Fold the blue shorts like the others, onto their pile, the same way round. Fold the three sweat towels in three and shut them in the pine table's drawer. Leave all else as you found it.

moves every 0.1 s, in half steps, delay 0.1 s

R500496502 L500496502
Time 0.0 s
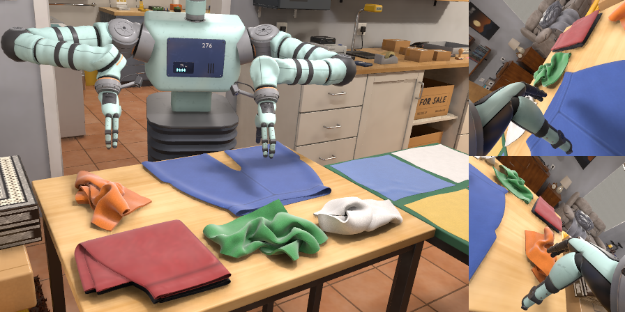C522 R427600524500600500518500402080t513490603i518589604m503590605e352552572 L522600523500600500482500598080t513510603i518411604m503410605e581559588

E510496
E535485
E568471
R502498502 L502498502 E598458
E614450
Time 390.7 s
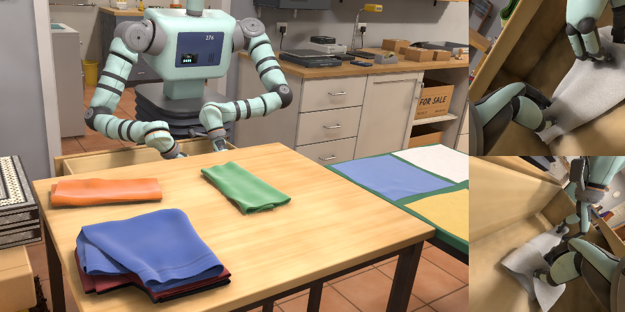C522 R465657589500600501585500552012t516528605i518553606m503552605e390617618 L496657607503599513449491586013t510473604i518448605m503446606e547599659

R496498500t496496500i500502500m500503500 Lt503504500i500497500m500498499
Rt497491500i499507500m501508500 L501498503t502508500i500492500m500493500
R497498501t500497500i500501500m500502500 Lt500503500i500497500m500497500
R496498500t501494500i500506500m500506500 Lt499505500i500494500m500494500
Rt502499500i500501500m500501500 L502498501t499501500i500498500m500498500
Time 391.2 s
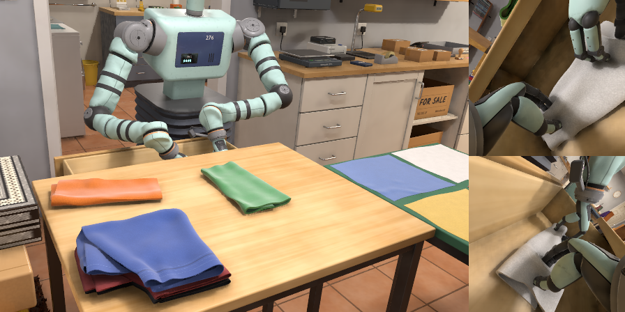C522 R464658588500600500585500553029t511519605i518560606m504560605e389617618 L496657608503599513449491586030t514482605i518439605m503440605e547599659

R497498501t501494500i500506500m500506500 Lt499506500i500494500m500494500e502494497
R497498498t501499500i500501500m500501500 L501498503t500502500i500498500m500498500
R497498498t500494500i500506500m500506500 Lt500507500i500494500m500493500
R497498501t500498500i500502500m500501500 Lt500502500i500499500m500498500
R496498500t500493500i500507500m500506500 L499498502t500507500i500494500m500493500
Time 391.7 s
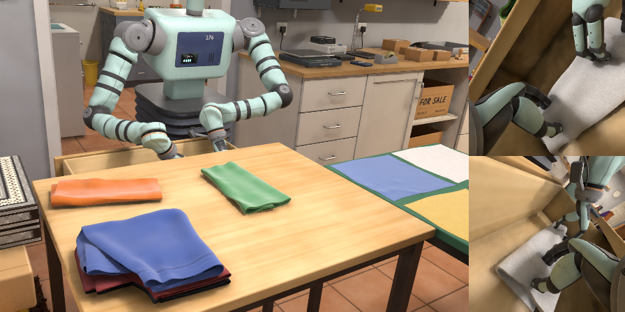C522 R463658588500600501585500553037t513515605i518564606m503565605e389616618 L496658608503599513449491586040t513487605i518434605m503434605e547599659

Rt500493500i500507500m500507500 Lt500506500i500494500
Lt500505500i500495500
R499496502t500496500
hold
hold
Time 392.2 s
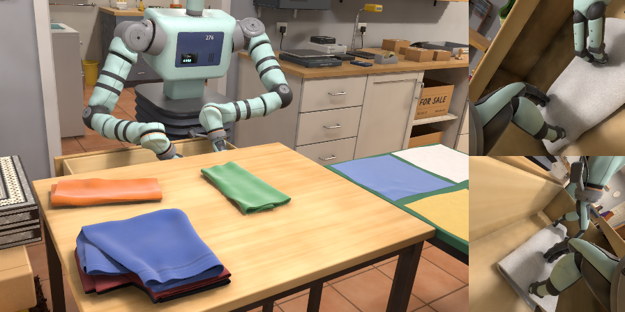C522 R462658587500600501585500553053t512507605i518572606m503573605e388616618 L496658608503599513449491586054t513494605i518428605m503428605e547599659

R501480503 L502478501
R501458503 L502458501
R501438503e490484478 L501440503
R502426501e490478471 L501424503497498501500e512478488
R500418500500502500500e486472464 L501416503496498502500e514474488
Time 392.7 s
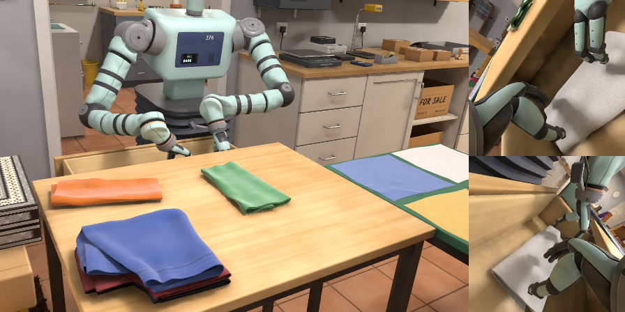C522 R462648587500600500585500552054t512506605i518573606m503573605e386614615 L496648608503599512449491586054t513494605i518427605m503427605e548597658

R502414501e486468461 L503416502494500503500e516474489
R502416501500504500500e489466459 L506416501492500502500
R503418499500506500500e491464460 L511416502491500504500
R505424499501508498500 L512424500492500505500
R510432499502510497500 L518436497494500503500t500501500i500499500m500499500
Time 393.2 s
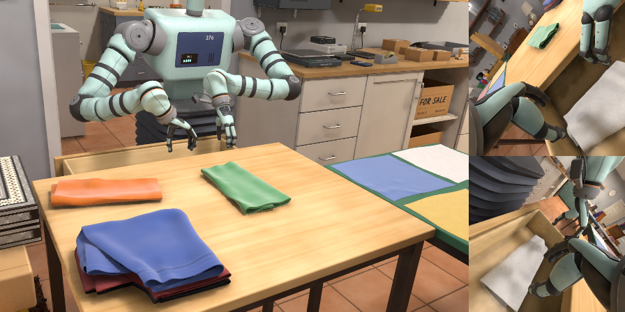C522 R463626587500600499587500549054t512506605i518573606m503573605e383605605 L498626607499600505449496586054t513494605i518427605m503427605e553590656

R518440492502512497500 L530446488
R531444486502516497500t500499500i500501500 L545450475498502499500t500501500i500499500
R542450481502518497500 L559456467498504499500m500499500
R550454478503516495500e545492471 L569460462497502498500t500501500i500499500
R554458479501516494500 L574466458497502498500
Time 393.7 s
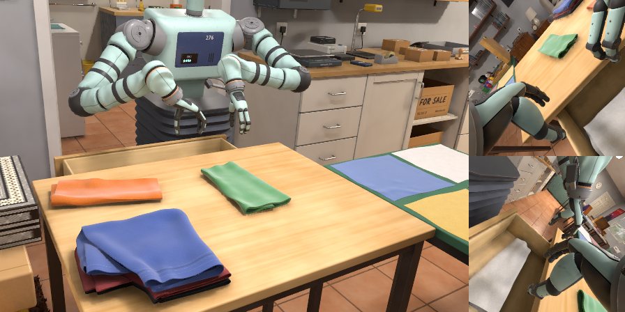C522 R471611583503600501593497536055t512505605i518573606m503573605e386597596 L509612601499600502451498587056t513495605i518426605m503426605e561582656

R554462479501518494500 L574474458i500499500m500499500
R550466483500516496500 L569484462498502499500
R546468485499512497500m500501500 L567490465
R545472487499510497500 L567492465
R547472488499510497500 L567492465t500501500
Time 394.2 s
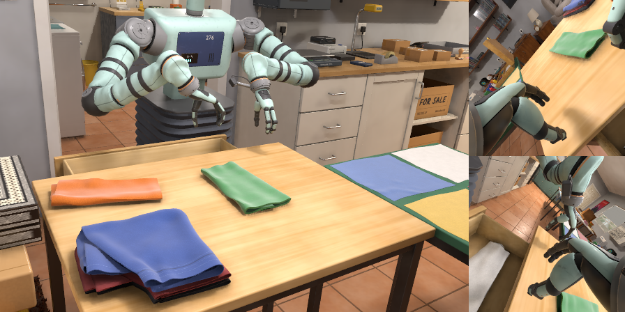C522 R485602577506600502597493523056t512505605i518573606m503573605e398594589 L529608589500600501452499588057t513496605i518426605m503426605e569578661

R547474488499510497500e548494486 L567494465498502499500
R546474490499510497500t500499500i500501500e548496489 L566496467
R546476490499510497500 L569494466
R546478490499510497500 L569494466i500499500m500499500
R545480492499510497500 L569494466
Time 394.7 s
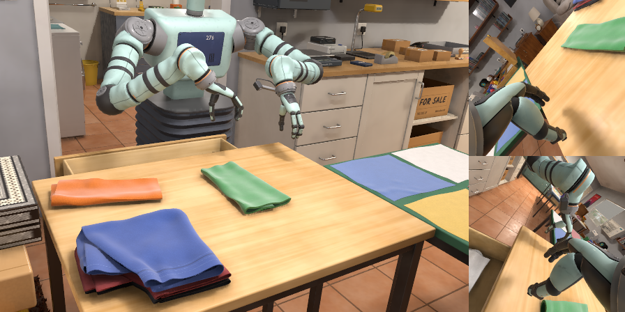C522 R498596574508600502599492514057t512505605i518574606m503574605e410591584 L548607579500600501453499588058t513496605i518425605m503425605e572576664

R545484492499508497500m500501500 L569496466
R544488493499508497500 L565496469
R538490495499508497500 L557496474
R529492498499506497500 L544496480498502499500
R519494500498504499500 L531496486
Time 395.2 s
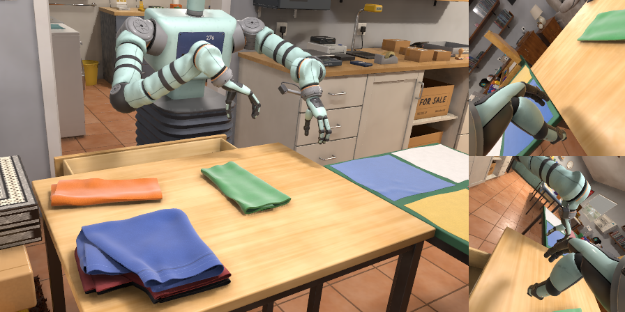C522 R510593571510599501599490506057t512504605i518574606m503575605e421588583 L565607570500600501453499588059t513496605i518425605m503425605e573573663

R509496501 L515496495
hold
L499498502
hold
R499496502
hold
L496496502
hold
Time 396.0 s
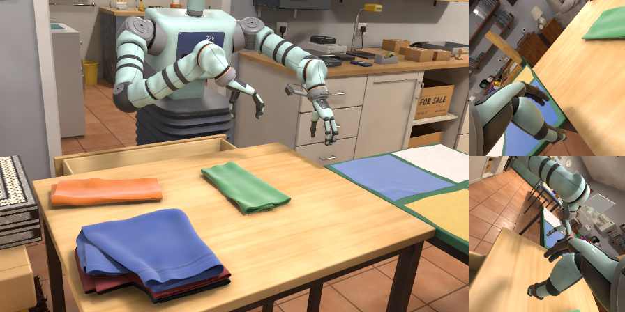C522 R512593571510599500599490505057t512504605i518574606m503575605e423588583 L569607568500600500453500589059t513496605i518425605m503425605e572572662

L496496502
hold
hold
hold
B500497500
B500489500
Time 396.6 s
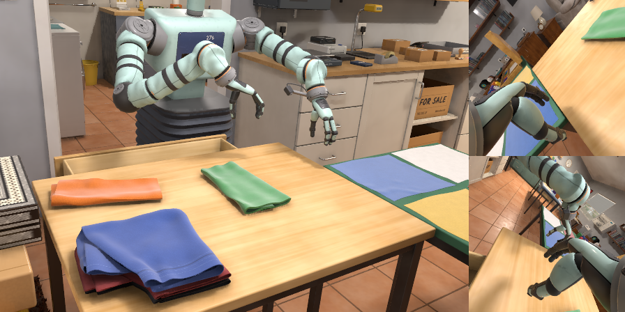C522 R512593571510599500599490505057t512504605i518574606m503575605e423588583 L568607568500600500453500589059t513496605i518425605m503425605e572572662

B499478500
B498467500
B498457500
B498448500
B497442500
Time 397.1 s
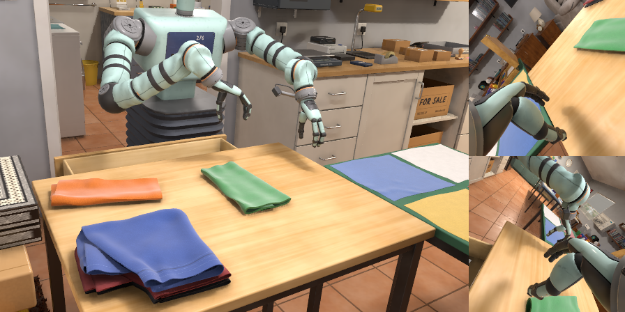C522 R500593564510599500599490505057t512504605i518574606m503575605e410588576 L556607562500600500454500589059t513496605i518425605m503425605e560572655

L499498502 B497438500
B497435500
B497435500
B497437500
B497442500
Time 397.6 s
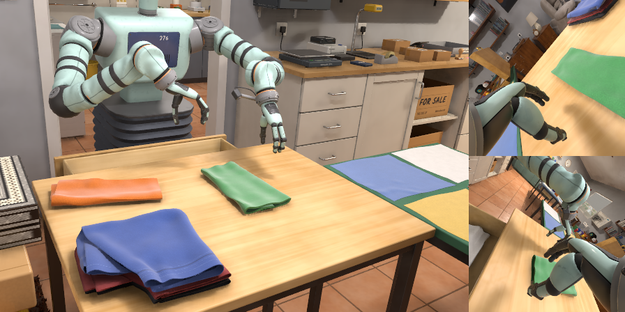C522 R470593548510599500599490505057t512504605i518574606m503575605e381588560 L526607546500600500453500589059t513496605i518425605m503425605e530572639

B497449500
B498456500
B499466500
B499477500
B499489500
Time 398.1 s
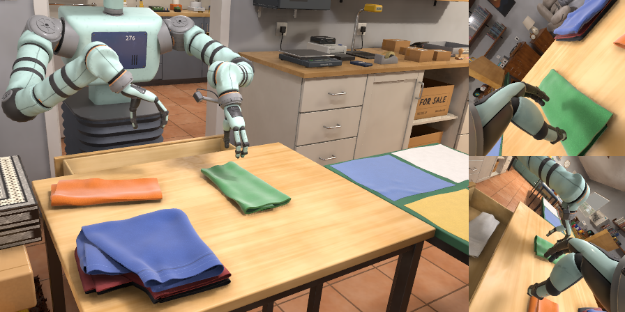C522 R446593535511599501599489505057t512504605i518574606m503575605e358588548 L502607533501600501453500588059t513496605i518425605m503425605e507572627

hold
hold
hold
hold
hold
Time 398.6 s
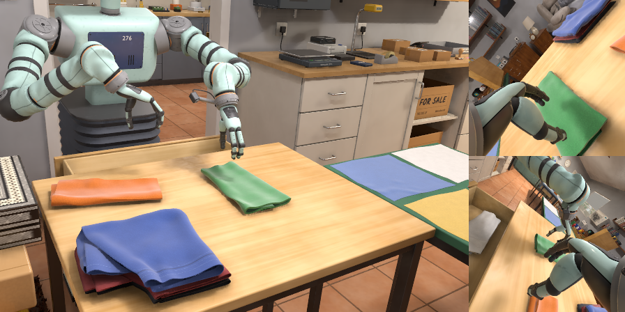C522 R444593535510599500599490505057t512504605i518574606m503575605e355588546 L501607532500600500453500588059t513496605i518425605m503425605e504572626

hold
hold
hold
L500504500
L499512497500498500500
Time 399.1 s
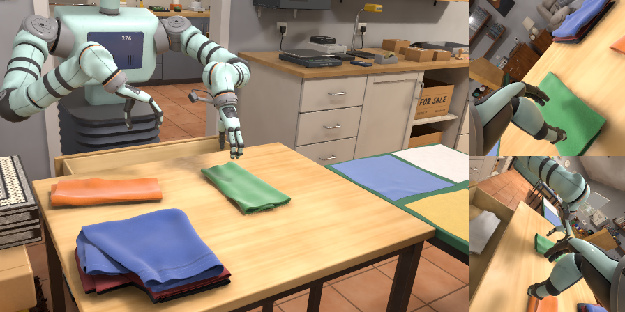C522 R444593534510599500599490505057t512504605i518574606m503575605e355588546 L500607532500600500453500588059t513496605i518425605m503425605e504572626

L500520496
L501526494500496500500
L501528494498496499500
L499528497
L500528500500498500500
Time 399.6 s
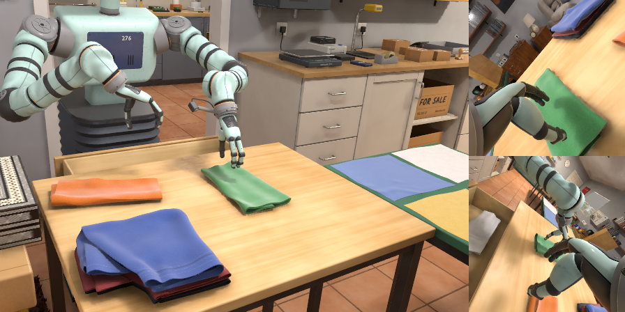C522 R444593534510599500599490505057t512504605i518574606m503575605e355588546 L501614530500600500451500587059t513496605i518425605m503425605e502575624

L499528502
L499524502
L499522502
L499516502
L498510503
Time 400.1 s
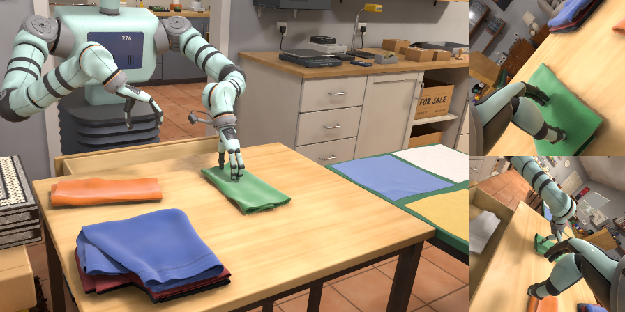C522 R444593534510599500599490505057t512504605i518574606m503575605e355588546 L501622530500600501450499587059t513496605i518425605m503425605e500578624

L498506503
hold
Lm501500501
hold
Lt501499500i500502500m501502500
L501502503500500500500t501495500i500504500
Lt501488500i500508500m500504500
Lt501483499i500511500m500506500
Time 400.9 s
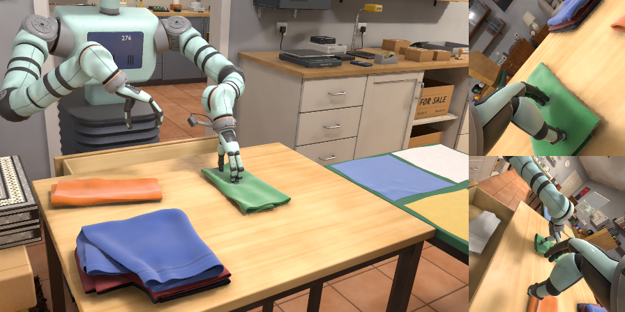C522 R444593534510599500599490505057t512504605i518574606m503575605e355588546 L501623530500600500450500587058t512496605i517425605m504425605e500579624

Lt501483499i500512500m500507500
Lt501489499m500507500
Li500507499
Lt500500499i500503500m500502500
Lt500506500i500497500m500499500
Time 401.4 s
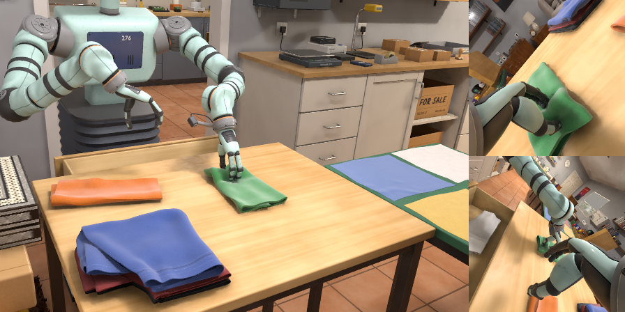C522 R444593534510599500599490505057t512504605i518574606m503575605e355588546 L501623530500600500450500587033t513481604i518436605m503433605e500579624

Lt499510500i500494500m500497500
Lt499510501i500494500m500497500
Lt500509501i500494500m500497500
Lt500507501
Li500495500m500498500
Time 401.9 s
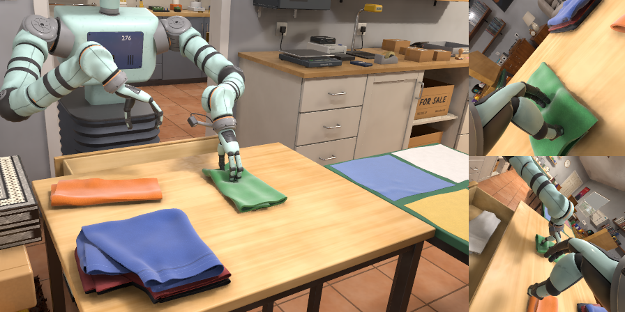C522 R444593534510599500599490505057t512504605i518574606m503575605e355588546 L501623530500600500450500587047t512491604i517432605m503430605e500579624

Lt500501500i500499500m500501501
Lt501493499i500504500
Lt501485499i500509500m500504500
Lt502478497i500514499m500507499
Lt501480496i500513498m500507498
Lt501488497m500506499
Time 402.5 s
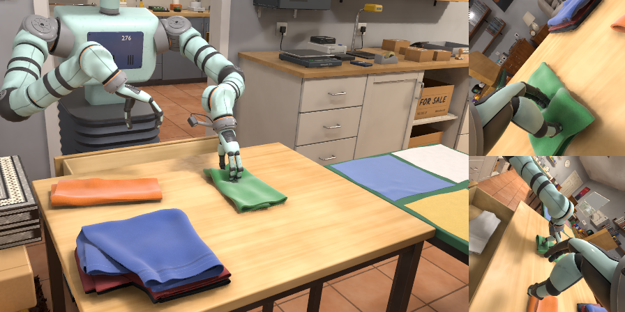C522 R444593534510599500599490505057t512504605i518574606m503575605e355588546 L501623530500600500450500587034t513482604i518437605m503433605e500579624

Lt500495499i500506499m500505500
Lt500501501i500502500m500502501
Lt499507502i500497501m500500501
Lt499511502i500494501m500498501
Lt499511502i500494501
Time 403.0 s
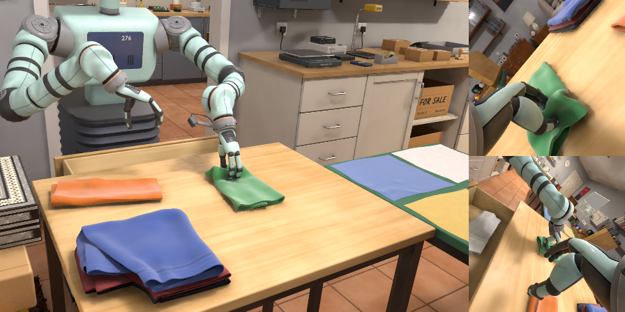C522 R444593534510599500599490505057t512504605i518574606m503575605e355588546 L501623530500600500450500587025t513477603i518441605m503438605e500579624

Lt500510501i500494501m500498501
Lt500508500i500495500m500498500
Lt500507500i500495500m500498500
Lt500503500i501497500m500501500
Lt500496500i500501500
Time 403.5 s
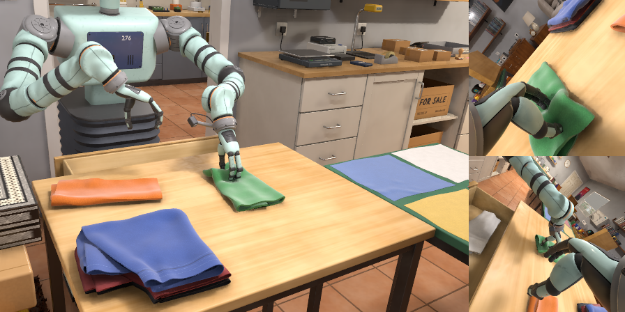C522 R444593534510599500599490505057t512504605i518574606m503575605e355588546 L501623530500600500450500587039t512487604i518436605m503435605e500579624

Lt501488499i500506500m500503500
Lt501481497i500511499m500505499
Lt502477494i500514497m500507498
Li500512497m500507498
Lt501491497i500508498m500506499
Lt501495499i500506499m500504500
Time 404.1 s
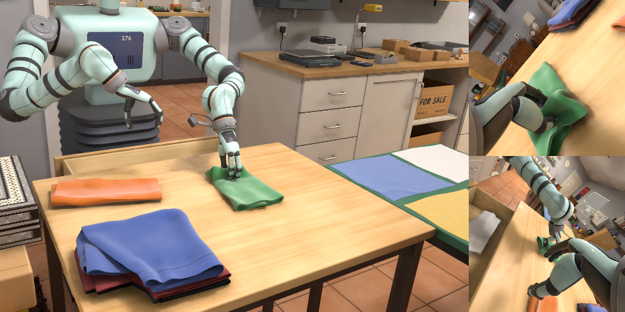C522 R444593534510599500599490505057t512504605i518574606m503575605e355588546 L501623530500600500450500587015t513471602i518445604m503441604e500579624

Lt501494499i499507499m500504500
Lm500505500
Lt501491498i499509498m500506499
Lt501489497i500510497m500507499
Lt501487496i500511497m500507498
Lt502484494i500513496m500508498
Lt502483493i499514495
Lt502483493m501508497
Lt502482493i499514495m501508497
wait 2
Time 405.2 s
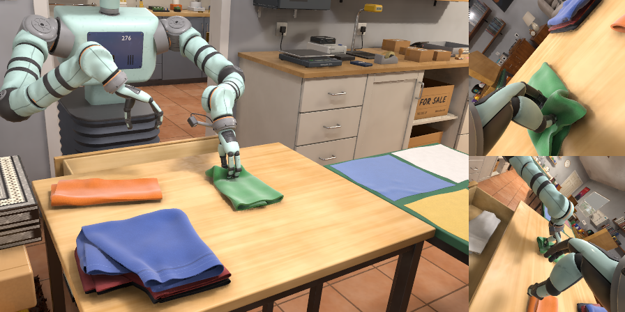C522 R444593534510599500599490505057t512504605i518574606m503575605e355588546 L501623530500600500450500587010t513469603i517447605m504446605e500579624

Li500515495m500508498
hold
Lt502482492
Lt502481492i500515494m500509497
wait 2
R505500496500496500500t500499500i500501500 L492494514i499515494
R512504488499492502500m500501500 L484484523
R518506485499488502500 L475482534500498500500
R522508483499486502500t500499500 L468484542
R525510485496486502500 L464490546499498502500i500516494
